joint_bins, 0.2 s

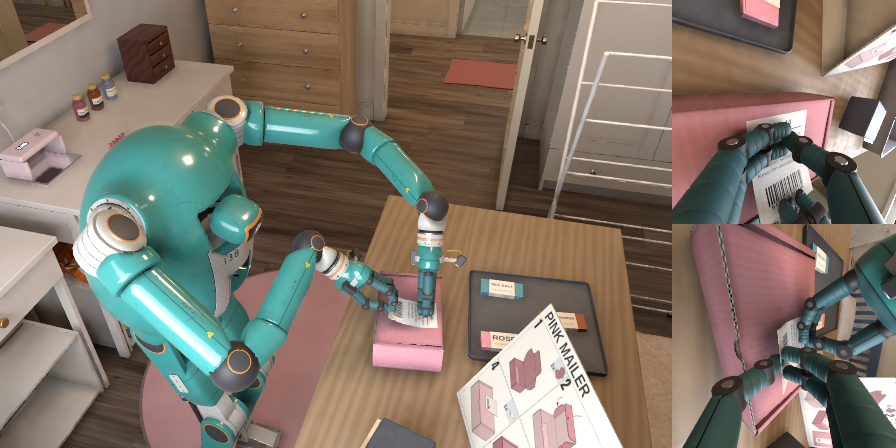R joints 57 25 -59 112 13 -90 69, 498 14 103, 74 14 -66, 65 12 75, 0, tips 0 -9 147, 12 5 144, -12 6 143. L joints 79 41 -73 69 -72 54 -44, 577 37 88, 11 -56 -82, 15 -81 57, 0, tips 0 6 145, 12 0 144, -12 -1 144. Torso joints 488. Base. Camera 690 -887 1061, -26 74 -62, 95 31 -2

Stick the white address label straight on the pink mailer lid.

128 128 128 128 128 128 128 0 128 128 128 128 128 128 128 128 128 128 128 128 127 128 128 127 0 128 128 128 128 128 128 128 128 128 128 128 128 128
